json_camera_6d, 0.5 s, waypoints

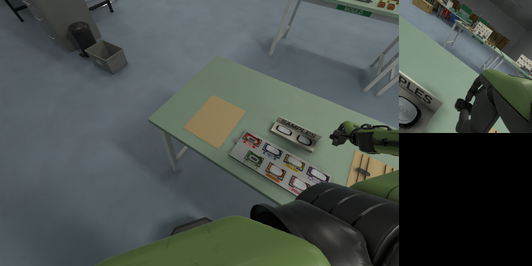R 583 22 746, 6 45 89, 53 -77 35, 10, tips 18 29 107, 18 63 108, 7 45 64, -10 42 58. Base. Camera 714, 0 -54 -84
{"arm": {"position": [0.583, 0.022, 0.746], "rotation": [-0.846, -0.452, 0.282, 0.530, -0.771, 0.354], "gripper": 0.010, "thumb": [0.018, 0.029, 0.107], "index": [0.018, 0.063, 0.108], "middle": [0.007, 0.045, 0.064], "ring": [-0.010, 0.042, 0.058]}, "base": [0.000, 0.000, 0.000]}

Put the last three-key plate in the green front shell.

{"arm": {"position": [0.474, -0.008, 0.751], "rotation": [-0.856, -0.482, 0.189, 0.518, -0.804, 0.293], "gripper": 0.000, "thumb": [0.018, 0.031, 0.105], "index": [0.019, 0.058, 0.107], "middle": [0.007, 0.045, 0.064], "ring": [-0.010, 0.041, 0.058]}, "base": [0.000, 0.000, 0.000]}
